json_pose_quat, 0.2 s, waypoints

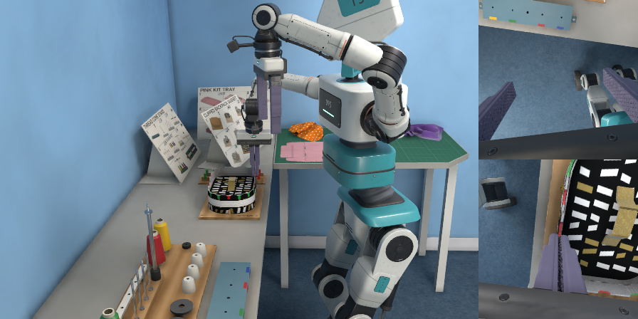R 361 -214 114, 0 0 -100, 96 -28 0, 3. L 430 329 463, 0 0 -100, 0 -100 0, 128. Base. Camera 705 1496 790, -15 -93 -34, -98 18 -4
{"right": {"position": [0.361, -0.214, 0.114], "rotation": [0.001, 0.799, 0.602, -0.002], "gripper": 0.003}, "left": {"position": [0.430, 0.329, 0.463], "rotation": [0.000, 1.000, 0.000, 0.000], "gripper": 0.128}, "base": [0.000, 0.000, 0.000]}

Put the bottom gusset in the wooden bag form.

{"right": {"position": [0.362, -0.213, 0.100], "rotation": [0.001, 0.799, 0.602, 0.000], "gripper": 0.000}}
